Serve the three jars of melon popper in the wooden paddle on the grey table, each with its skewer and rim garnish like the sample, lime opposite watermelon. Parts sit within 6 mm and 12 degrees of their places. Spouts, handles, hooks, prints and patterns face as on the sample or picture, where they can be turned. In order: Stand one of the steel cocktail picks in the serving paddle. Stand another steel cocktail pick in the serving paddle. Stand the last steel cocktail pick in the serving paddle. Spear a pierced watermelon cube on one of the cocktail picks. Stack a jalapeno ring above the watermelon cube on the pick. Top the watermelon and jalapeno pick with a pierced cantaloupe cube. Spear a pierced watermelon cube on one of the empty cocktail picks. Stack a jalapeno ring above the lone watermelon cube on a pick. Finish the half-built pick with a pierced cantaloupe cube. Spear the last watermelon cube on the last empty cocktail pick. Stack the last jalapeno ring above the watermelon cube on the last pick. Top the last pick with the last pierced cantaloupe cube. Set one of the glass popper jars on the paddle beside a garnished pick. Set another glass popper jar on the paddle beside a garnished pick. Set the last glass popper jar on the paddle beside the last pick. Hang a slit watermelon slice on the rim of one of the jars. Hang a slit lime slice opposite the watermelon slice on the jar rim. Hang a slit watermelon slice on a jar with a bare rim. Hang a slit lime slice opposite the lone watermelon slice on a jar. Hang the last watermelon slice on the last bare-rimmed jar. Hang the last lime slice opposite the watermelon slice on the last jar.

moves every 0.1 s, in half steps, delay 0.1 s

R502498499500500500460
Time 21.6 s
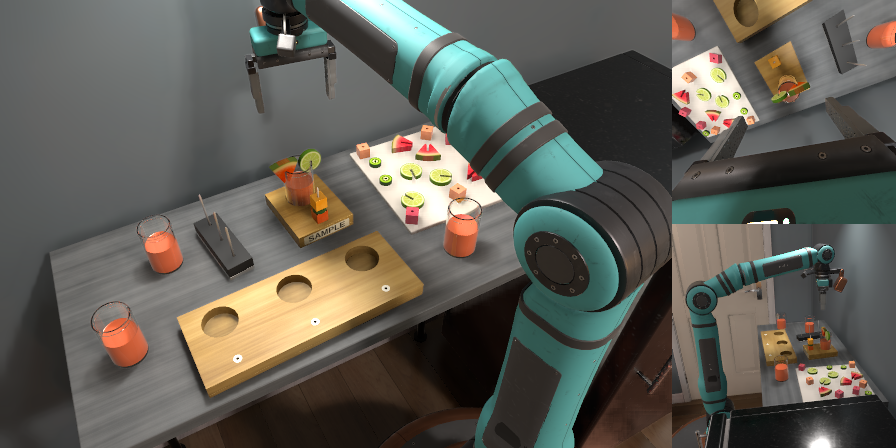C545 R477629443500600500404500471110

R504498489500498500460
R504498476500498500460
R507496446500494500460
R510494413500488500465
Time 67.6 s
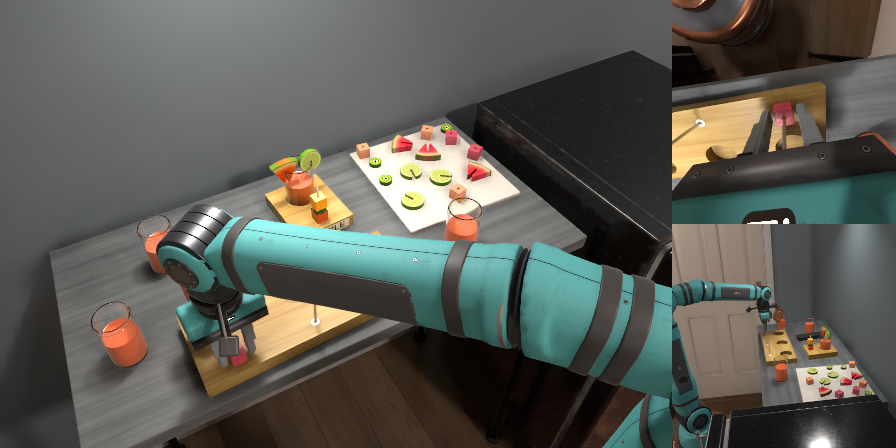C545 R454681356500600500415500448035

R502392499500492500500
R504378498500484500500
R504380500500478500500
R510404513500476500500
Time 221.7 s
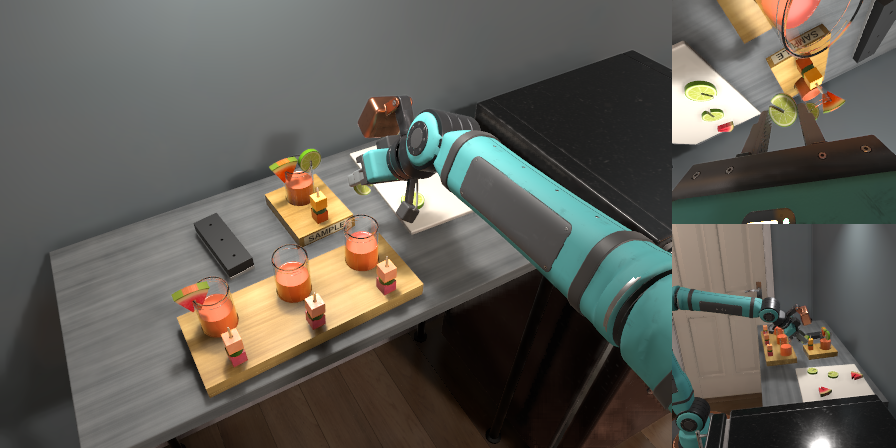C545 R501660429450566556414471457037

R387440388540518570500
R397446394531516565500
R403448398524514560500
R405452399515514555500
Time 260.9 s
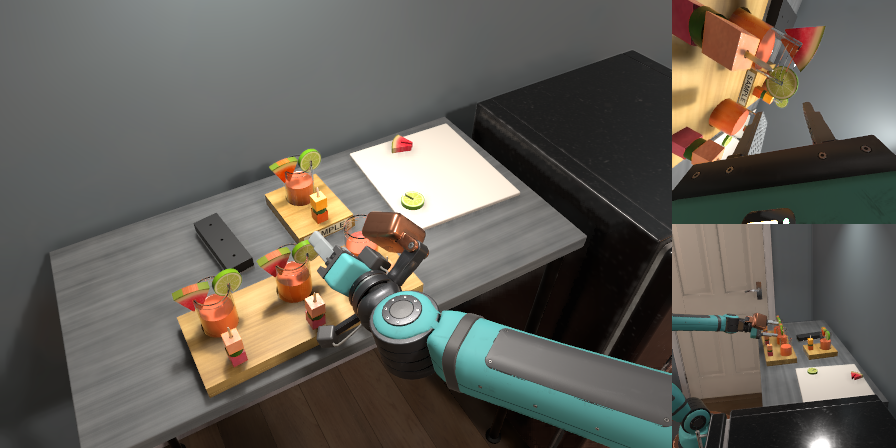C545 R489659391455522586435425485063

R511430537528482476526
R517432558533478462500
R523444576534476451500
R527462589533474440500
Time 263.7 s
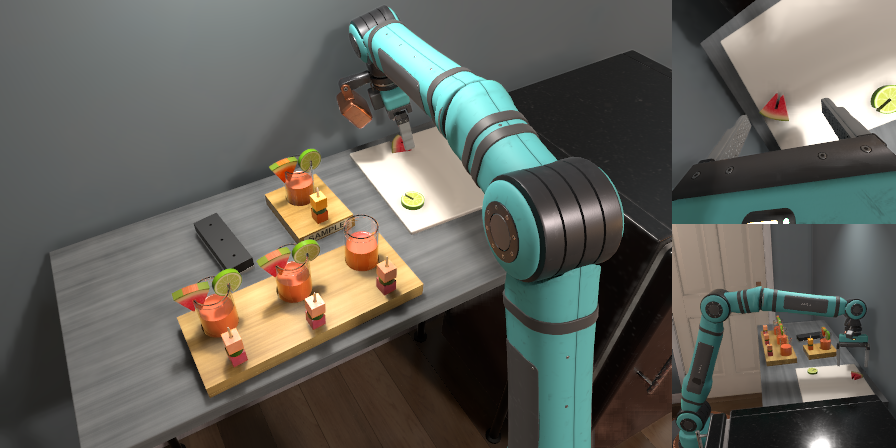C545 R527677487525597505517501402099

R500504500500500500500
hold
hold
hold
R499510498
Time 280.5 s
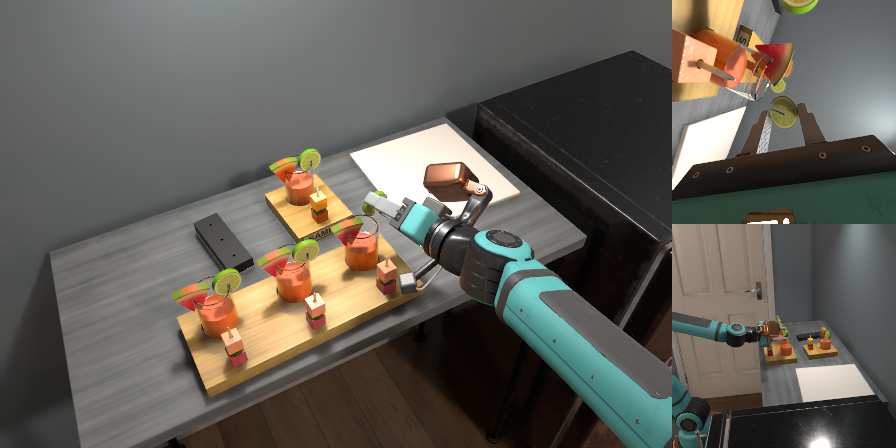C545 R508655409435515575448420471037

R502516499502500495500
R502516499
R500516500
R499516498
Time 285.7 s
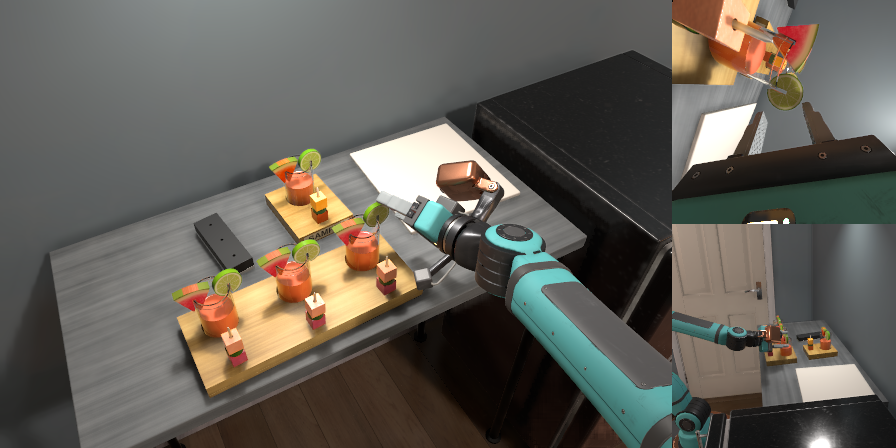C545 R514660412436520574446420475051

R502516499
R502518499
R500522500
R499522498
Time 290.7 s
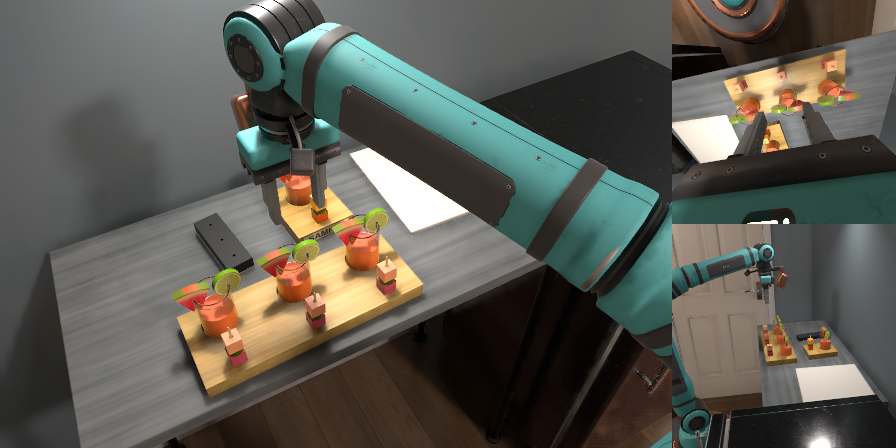C545 R482626374500600500412500453051

done
